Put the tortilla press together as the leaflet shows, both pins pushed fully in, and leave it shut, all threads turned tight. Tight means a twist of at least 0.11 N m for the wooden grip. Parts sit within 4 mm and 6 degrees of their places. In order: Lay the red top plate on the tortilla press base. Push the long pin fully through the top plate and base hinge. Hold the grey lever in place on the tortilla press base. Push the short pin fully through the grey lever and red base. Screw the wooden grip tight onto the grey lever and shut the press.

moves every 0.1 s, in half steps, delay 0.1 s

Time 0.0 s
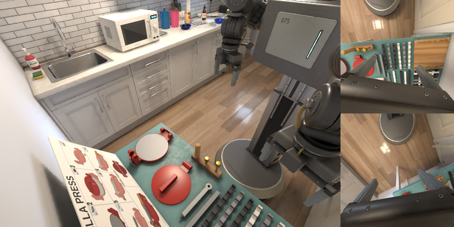C541 R557593414500600500540500408110e535492463 L563596298500600500540500408110e621509287

hold
R500494500 L500494500
R500482500e500482500 L500482500e500482500
R500464500e500464500 L500464500e500464500
R502448501e502450501 L502448501e500450500
R502444501e503448503 L502442501e502448501
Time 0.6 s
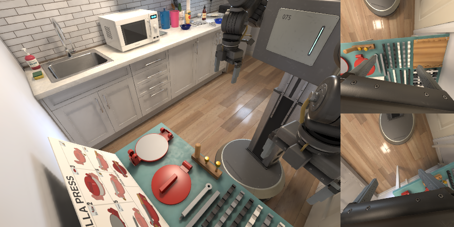C541 R557587414500600500540500408110e536486463 L563589297500600500540500408110e621503287

R502448501e501450503 L501448503e502452501
R500454500e500454500 L499454502e500454500
R498456499e498456499 L500456500e498456499
R498464499e497460497 L498464499e498458499
R500478500e496474494 L500478500e498472499
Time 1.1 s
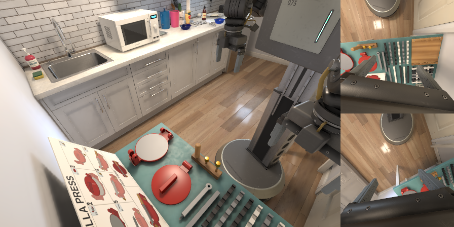C541 R557576414500600500540500408110e536476464 L563578298500600500540500408110e622494287

hold
hold
hold
hold
hold
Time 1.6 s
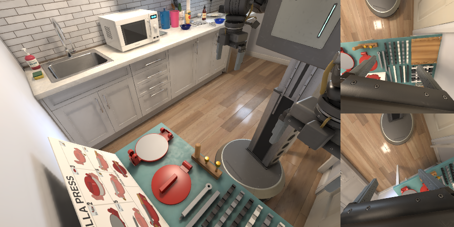C541 R557574414500600500540500408110e535473463 L563577297500600500540500408110e621490287

B500500499
B500500492
B500500480
R499500504 L497500503 B500500467
B500500456
B500500447
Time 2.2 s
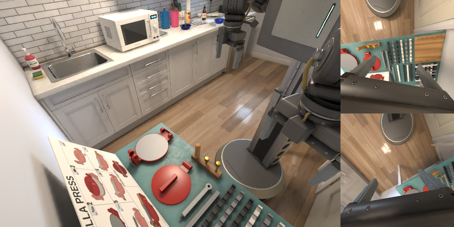C541 R557574418500600500535500406110e537473469 L556577302500600500534500406110e613490289

B500500439
L500498502 B500500432
B500500427
R502500502 B500500424
L500500502 B500500423
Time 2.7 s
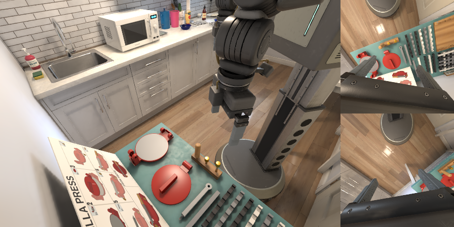C541 R556574442500600500511500401110e549473496 L528577329500600500511500401110e581490303

B500500426
B500500429
B500500434
B500500442
B500500450
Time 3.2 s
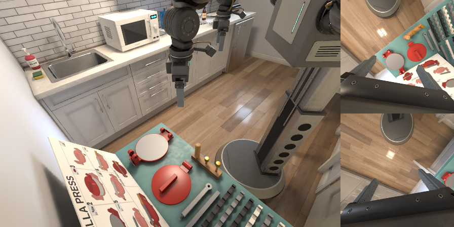C541 R563574469500600500484500401110e571473522 L504577368500600500484500401110e548490327

B500500460
R499500498 L501498498 B500500472
R499498496 B500500484
L502500493 B501500495
B507500500
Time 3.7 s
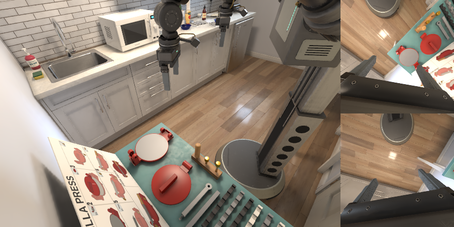C541 R568574480500600500470500404110e584473532 L497576388500600500470500404110e535490342

R499500496 B516500501
B526500501
B535500500
B543500500
B550500500
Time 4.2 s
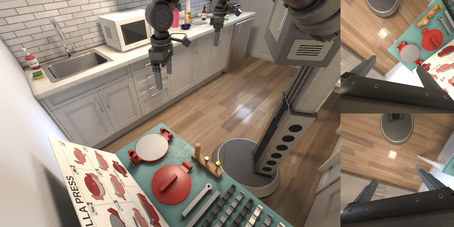C541 R559574482500600500471500404110e574473535 L488576390500600500470500404110e525490345

B556500500
B561500500
B563500500
B565500500
B566500500
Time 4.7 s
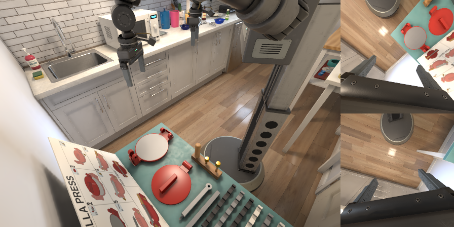C541 R529574492500600500470500404110e544473544 L458576400500600500470500404110e495490354

B566500500
B563500500
B558500500
B554500500
B548500500
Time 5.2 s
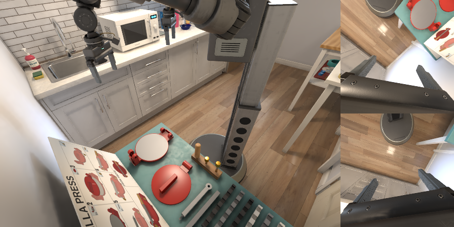C541 R495574503500600500470500404110e511473554 L424577410500600500470500404110e462490365

B540500500
B532500500
B523500500
B514500500
B505500501
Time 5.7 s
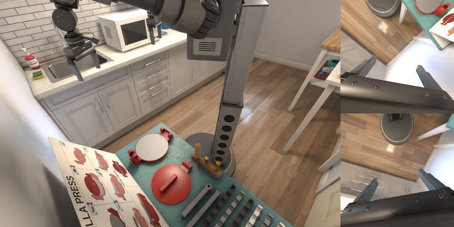C541 R475574509500600500470500404110e491473560 L404577417500600500470500404110e442490371

B500500506
B499500514
B500500522
B500500530
L497502497 B500500539
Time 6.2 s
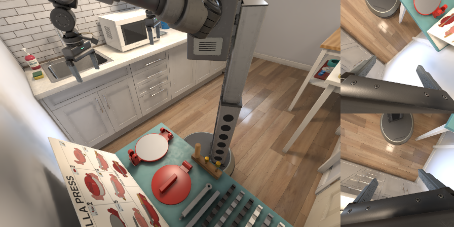C541 R473574506500600500474500403110e486473558 L406576411500600500474500403110e445490367

B500500546
B500500553
R504498497 L504498497 B500500558
B500500564
R500500498 B500500569
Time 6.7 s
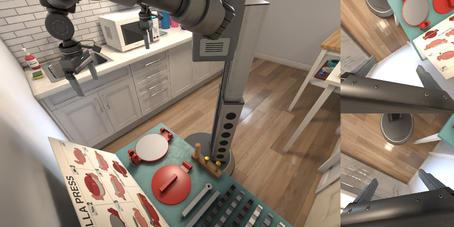C541 R466574489500600500492500400110e470473543 L417576384500600500492500400110e464490347

L500500498 B500500574
L502500498 B500500578
B500500579
B500500581
B500500582
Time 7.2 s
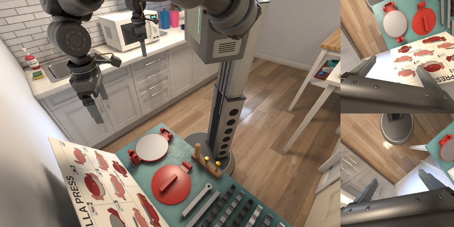C541 R461574462500600500520500402110e450473515 L444577347500600500520500402110e499490325

B500500582
B500500582
B500500579
B500500577
B500500573
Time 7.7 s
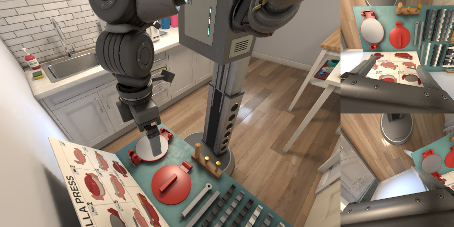C541 R466574432500600500549500413110e439473479 L484577317500600500549500413110e544490314

B500500568
B500500563
B500500557
B500500551
L499500501 B500500544
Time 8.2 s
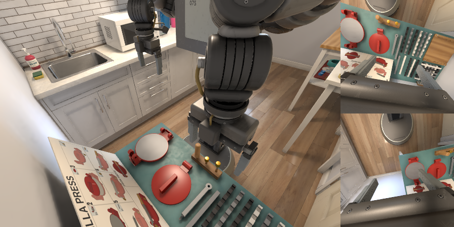C541 R477574408500600500571500430110e438473444 L526577303500600500571500429110e587490316

B500500536
L496498501 B500500528
R497500503 B500500520
B500500512
R497500503 L497500503
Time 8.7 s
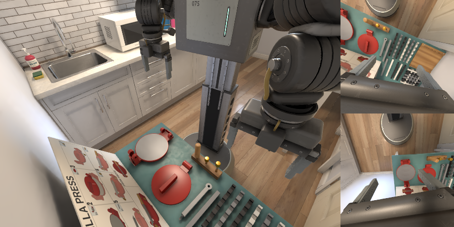C541 R483574399500600500579500438110e441473432 L544576300500600500578500438110e600490319

hold
hold
hold
L500500500
hold
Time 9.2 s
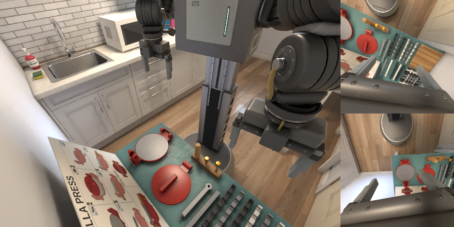C541 R483574399500600500579500438110e441473433 L544576300500600500579500438110e600490319

hold
R492508499497512500460 L497502503500504500460
R480516498493528498460 L493506504500512500460
R465532495489552493460 L478522511498534501460
R451544494485572489460 L462538516495560504500
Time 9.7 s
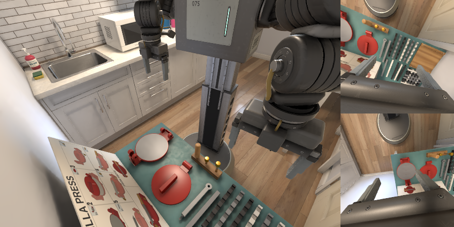C541 R481576399501600497570498429088e439474433 L543577301500600500575500434102e600491319

R440554493483588486460e431556536 L442558525493586504461
R437556493482594481500e429560543 L432566528490604503500e450534493
R437556493482594479500e429566552 L429572533490612503500e440540490
R437556493484594474500e429574559 L429572533488614502500
R438556492485594473500 L429574531487614500500
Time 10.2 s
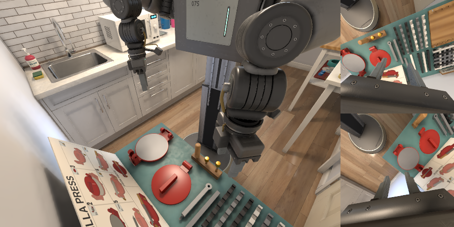C541 R467590397507598480501480402040e422488442 L528593307495600495504495400056e589497317

R438556492487592469500 L429572531486614499500
R435556491486590465500 L429572531485614497500e432552502
R437554493488588461500 L430572532485614497500e433550507
R437554493489586459500 L430574532482614497500e431554511
R442550493491580461500 L430572532481614495500e437564511
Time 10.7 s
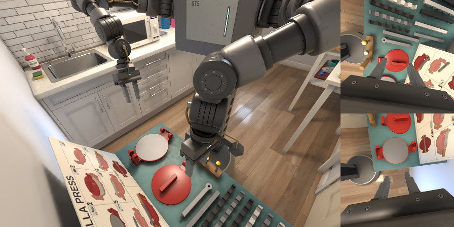C541 R451604395513592462426483434040e407509461 L511611315490599490420486442056e571508318

R455540496493562467500 L430572532479612494500e435572515
R471526496495542475500 L432572531478612492500e440570519
R486512496497522487500 L438574526478608492500e441566523
R496504498 L451576520479598491500
L469576513481582493500e470568517
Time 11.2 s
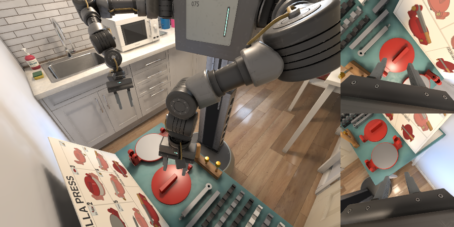C541 R442611394515587453405500470040e403522474 L494629322484598485406490533056e555524322

R502500499500500500500 L487572506484566493500e489570509
L498558501488548495500e503554503
L500538497493530498500e500528503
R501498502 L500516497496514501500
hold
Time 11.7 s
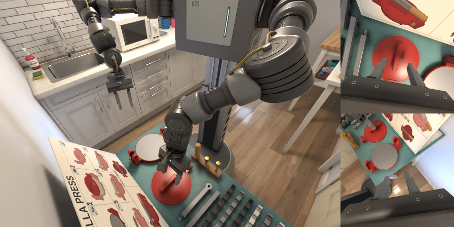C541 R442611393515587452405500470040e403522474 L491643323481597482430500571056e551537325

hold
R500498500 L500498500500500500500
L500500500
hold
R500500500
L501506502
L501516502
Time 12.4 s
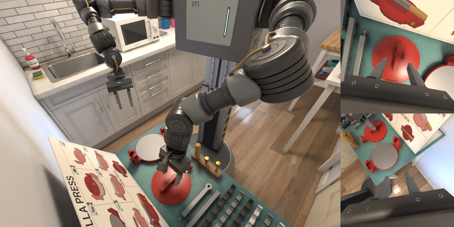C541 R442611394515587452405500470040e403522474 L491644323481597482431500572056e551537325

L503528500
L503536500502500499500
L503532500
L501524502e501524504
Le506516501
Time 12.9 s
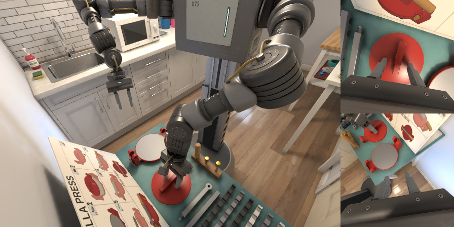C541 R442611394515587452405500470040e403522474 L491650324482597483431500572056e550542326

hold
hold
L503504500500500500500
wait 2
L503504500500500500460
L503504500500500500460
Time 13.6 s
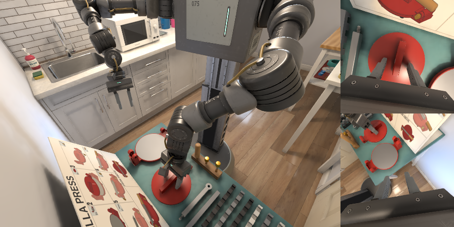C541 R442611394515587452405500470040e402522474 L491651324481597482431500572056e551544326

L503504500502500499460
L500504500502500499460
L499504498500500500471
hold
hold
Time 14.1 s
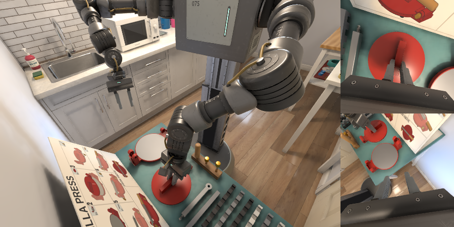C541 R442611394515587452405500470040e403522474 L491651324482597482431500572016e551544327

hold
L500496500
L500484500
L498460501
L495428507
L488416526
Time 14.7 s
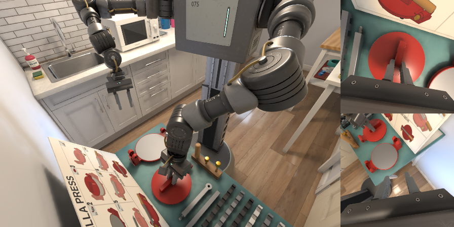C541 R442611393515587453405500470040e403522474 L491648323482597482431500572016e551543326

L478420555
L464438582
L454456601e440476537
L450468612e430488551
L452472614e427494559
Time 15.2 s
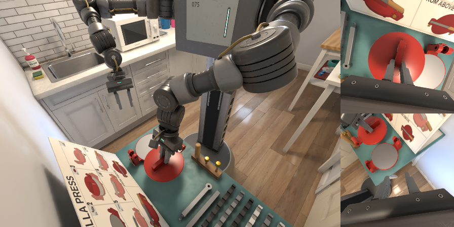C541 R442611394515587453405500470040e403522474 L484634340482597482430500572016e544533329

L452476605e434498558
L457490596503500503500e444506552
L458502574505500506500e461514541
L460520555508500509500e476524528
L466526534508500509500e487528519
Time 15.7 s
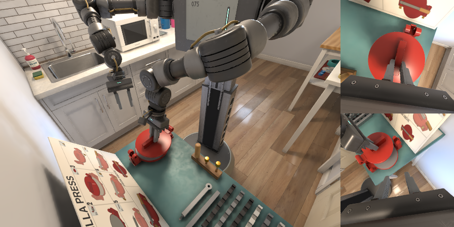C541 R442611394515587453405500470040e403522474 L472633363480597484430497572016e530534342

L477522522506500508500e495522509
L486508512504500505500e498510504
Le500504500
hold
hold
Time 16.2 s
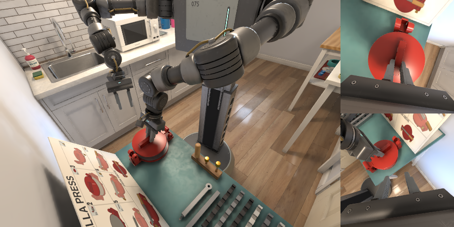C541 R442611394515587453405500470040e403522474 L468638367476596488431492571016e528540345

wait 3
L503492503
hold
L504492502
hold
hold
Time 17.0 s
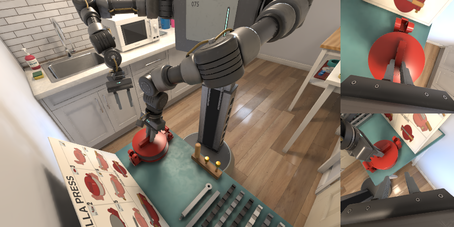C541 R442611394515587453405500470040e403522474 L468638367476596488431492572016e528540345

L501492502
L503490500
L512480498499500498500
L522466492496500498500
L535448486493500495500
L541440484492500494500
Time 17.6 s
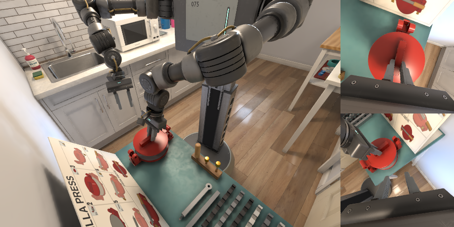C541 R442611394515587453405500470040e403522474 L471633366478596486430495572016e529536343

L524462491
L500498503501500502500
L477528514505500503500
L467538517505500506500e487534519
L470530514505500506500e487530519
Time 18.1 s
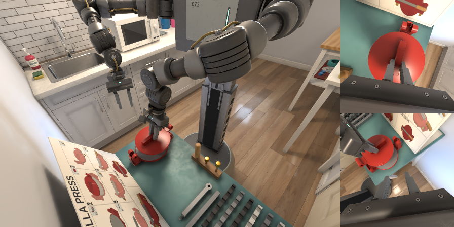C541 R442611394515587453405500470040e403522474 L472633365478597486430495572016e529535342

L482518513e493518511
L494504508e497508505
Le498500501
hold
hold
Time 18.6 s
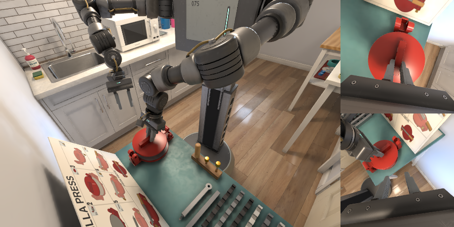C541 R442611394515587453405500470040e403522474 L468638367476596488431492571016e528540345

hold
L503494500501500502500
L504496499
L506498498
L506498498
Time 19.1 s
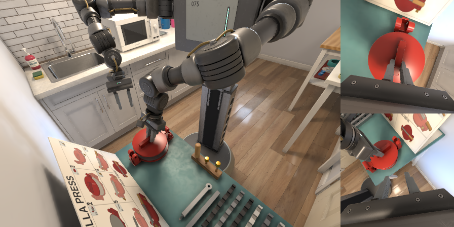C541 R442611394515587453405500470040e403522474 L468638367476596488431491571016e528541344

L506500498
L506502498
L506504498
L504504499496500498500
L501506502493500495500
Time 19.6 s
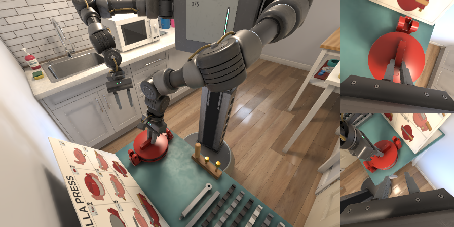C541 R442611394515587453405500470040e403522474 L469641366476596488431491571016e529542344

L500508503491502492500
L500512503492502494500
L501512504495500497500
L503508503
L504504502
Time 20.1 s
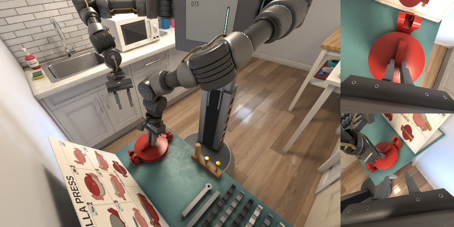C541 R442611394515587453405500470040e403522474 L469645366481597483431499572016e525544349

L503498500
hold
L501494502500500500500
hold
hold
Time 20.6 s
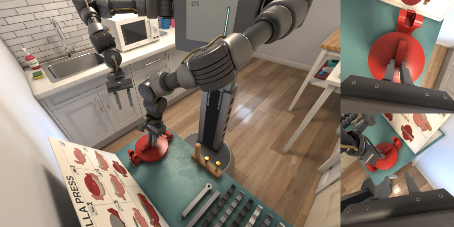C541 R442611394515587452405500470040e402522474 L469646366481597482430499572016e525545350

L500500500500500500520
hold
hold
L501500502
hold
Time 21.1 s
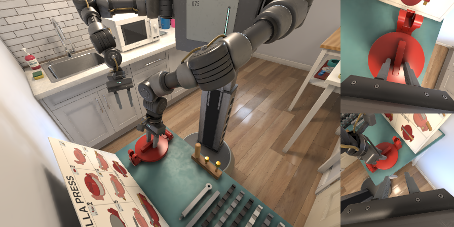C541 R442611394515587452405500470040e403522474 L469646366481597482430500572036e525545350

hold
L503492500
L503480500
L502458499e501462489
L503434497501500502500
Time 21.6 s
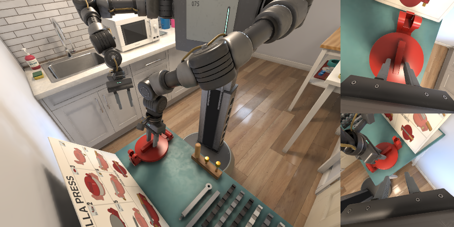C541 R442611394515587452405500470040e403522474 L469644366481597482430499572036e525544350

L515424493499504506500
L536434483496510514500
L562452471492516522500
L582468460492520530500
L595478457491522533500
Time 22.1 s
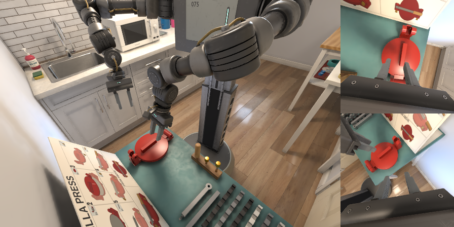C541 R442611394515587452405500470040e403522474 L477628363469593481437495577036e532532339

L599480456490522535500
L594482460489522533500e659524416
L587482464487520532500e681542427
L580484467489518530500e702562448
L577486467488516529500
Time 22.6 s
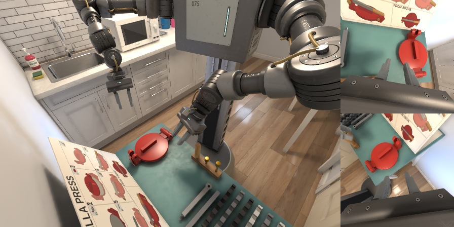C541 R442611394515587452405500470040e403522474 L500624353441578481454487588036e568536317

L575484466488514529500
L577482464486514530500
L584480461483516533500
L593478456480518538500e685528556
L599476453478518539500
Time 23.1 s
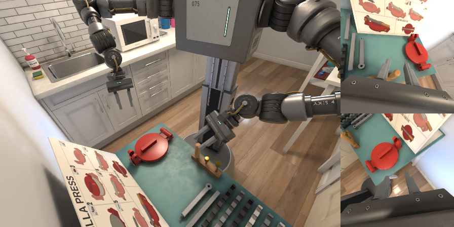C541 R442611394515587452405500470040e403522474 L523619343420557482471489595036e628554321

L599476453477516540500
L595482457477514538500
L581496463480512532500
L553522474485510523500
L524548482492506515500
